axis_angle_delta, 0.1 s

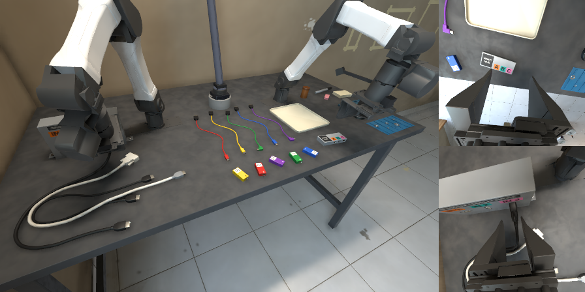R 189 -457 94, -55 -5 -83, -4 100 -3, 35. L 396 295 101, -13 0 -99, 0 100 0, 75. Camera 772 -369 437, -70 34 -62, 42 91 3

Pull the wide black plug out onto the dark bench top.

right position: -0.9 0.5 -1.4; rotation: 0.18 0.93 -0.31 5.6
